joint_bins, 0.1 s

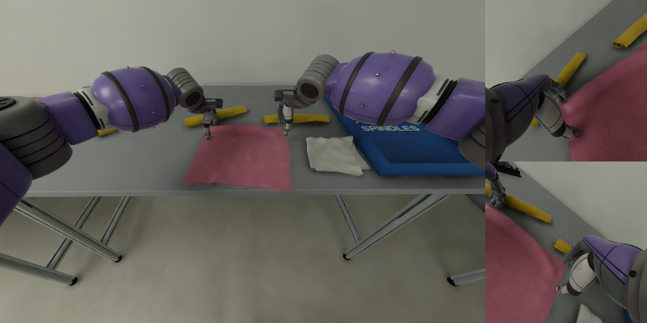R joints 121 35 -94 80 62 -58 50, 680 -138 909, 2 0 -100, 100 8 2, 46, tips 15 16 124, 21 77 125, 4 77 125, -13 77 122. L joints 116 27 -92 68 61 -54 46, 710 115 876, 3 0 -100, -100 9 -3, 67, tips 15 -5 124, 21 -87 125, 4 -87 125, -12 -95 120. Torso joints 364. Base. Head 0 46. Camera 186 0 1245, 70 0 -72, 0 -100 0

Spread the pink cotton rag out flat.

128 128 128 128 128 128 128 122 128 128 128 128 128 128 128 128 128 128 128 128 128 129 128 131 126 128 130 177 128 128 128 128 128 128 128 128 128 128 131 128 128 128 128 128 128 128
